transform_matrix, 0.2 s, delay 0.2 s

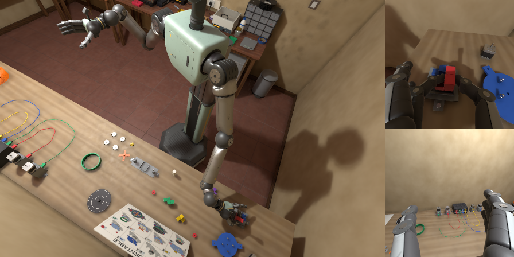R 512 -396 577, 98 19 -7, 20 -97 14, 126, tips 0 -75 145, 23 74 147, 0 74 147, -23 74 147. L 284 795 64, -37 78 -49, 90 43 -1, 14, tips 0 17 144, 23 -79 145, 0 -14 146, -23 -79 145. Base. Camera 623 587 1153, -40 -33 -86, -77 63 12
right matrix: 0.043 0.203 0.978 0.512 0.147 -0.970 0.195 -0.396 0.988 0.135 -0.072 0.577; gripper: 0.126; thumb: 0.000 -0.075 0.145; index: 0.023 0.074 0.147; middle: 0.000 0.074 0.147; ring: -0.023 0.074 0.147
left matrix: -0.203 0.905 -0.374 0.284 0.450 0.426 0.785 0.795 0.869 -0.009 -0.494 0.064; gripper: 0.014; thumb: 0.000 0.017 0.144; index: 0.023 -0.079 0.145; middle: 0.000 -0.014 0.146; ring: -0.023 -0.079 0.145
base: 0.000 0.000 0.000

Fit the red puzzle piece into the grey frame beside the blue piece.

right matrix: 0.042 0.203 0.978 0.512 0.147 -0.970 0.195 -0.396 0.988 0.135 -0.071 0.577
left matrix: -0.202 0.905 -0.374 0.283 0.450 0.425 0.786 0.796 0.870 -0.009 -0.493 0.055; gripper: 0.000; thumb: 0.000 0.003 0.138; middle: 0.000 0.007 0.136
